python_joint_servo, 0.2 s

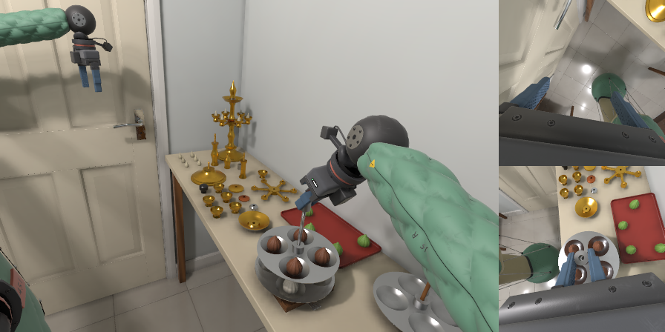R joints 112 74 -90 121 -59 73 -27, 621 -295 226, 14 55 -82, 97 -25 0, 22. L joints 13 117 11 110 124 -102 24, 511 558 358, 0 0 -100, 0 -100 0, 110. Torso joints 494. Base. Camera 161 -530 521, 69 60 -40, 68 -73 6
right.servo_j([1.953, 1.286, -1.570, 2.108, -1.022, 1.278, -0.463])
right.gripper.move(0.022)
left.servo_j([0.229, 2.034, 0.192, 1.928, 2.159, -1.782, 0.414])
left.gripper.move(0.110)
torso.move(0.494)
base.move(0.000, 0.000, 0.000)

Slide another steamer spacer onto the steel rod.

right.servo_j([1.936, 1.292, -1.574, 2.117, -1.035, 1.263, -0.468])
right.gripper.move(0.000)
base.move(0.000, 0.000, 0.001)
